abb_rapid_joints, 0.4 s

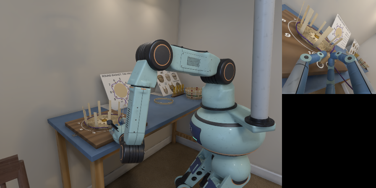R joints -31 67 95 103 -95 68, 447 15 864, 28 -96 -2, -94 -28 20, 8, tips 0 -15 147, 8 7 144, -3 9 143. Torso joints 283. Base. Camera 349 749 1198, -1 -97 -23, -100 1 0
MoveAbsJ [-30.7,66.8,95.4,103.5,-95.2,68.4], vmax, fine, tool0;
g_MoveTo 7.6;
Set_thumb [0.0,-15.2,146.6];
Set_index [7.8,7.3,144.4];
Set_middle [-2.8,9.1,142.9];
Set_torso [282.6];
Set_base [0.0,0.0,0.0];

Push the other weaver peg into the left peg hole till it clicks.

MoveAbsJ [-30.7,67.4,95.0,103.6,-95.0,68.1], vmax, fine, tool0;
g_MoveTo 21.3;
Set_thumb [0.0,13.0,129.1];
Set_index [-19.6,-11.4,120.7];
Set_middle [18.2,-10.2,121.9];
Set_base [0.1,0.1,0.0];
